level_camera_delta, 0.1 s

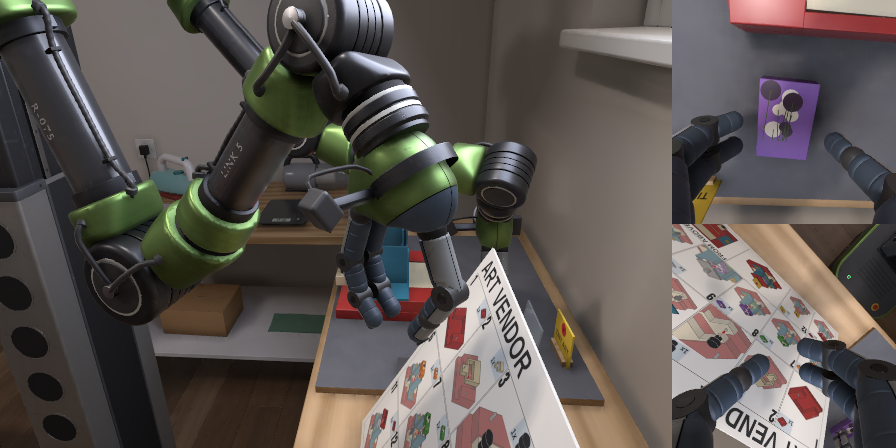R 43 230 345, 0 100 0, -66 0 75, 23, tips 0 -21 145, 12 19 146, -12 19 146. L 246 441 739, 0 100 0, 17 0 99, 66, tips 0 42 145, 12 -41 147, -12 -41 147. Base. Camera 506, -2 39 92, 100 5 0

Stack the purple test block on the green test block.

R500500500500500500501t500500500i500500500m500500500 L500508501499501500501t500500500i500500500m500500500 B500500500
